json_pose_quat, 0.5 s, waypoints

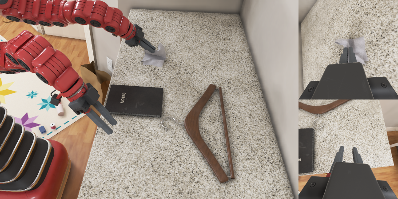R 691 -300 126, 58 -10 -81, -17 -99 0, 24. L 777 193 64, 63 30 -72, -17 -85 -50, 3. Camera 840 -814 757, -5 71 -70, 100 8 1
{"right": {"position": [0.691, -0.300, 0.126], "rotation": [0.025, 0.947, -0.081, 0.309], "gripper": 0.024}, "left": {"position": [0.777, 0.193, 0.064], "rotation": [0.219, -0.912, 0.166, -0.305], "gripper": 0.003}}

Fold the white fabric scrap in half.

{"left": {"position": [0.768, 0.173, 0.025], "rotation": [0.302, -0.901, 0.120, -0.287], "gripper": 0.010}}
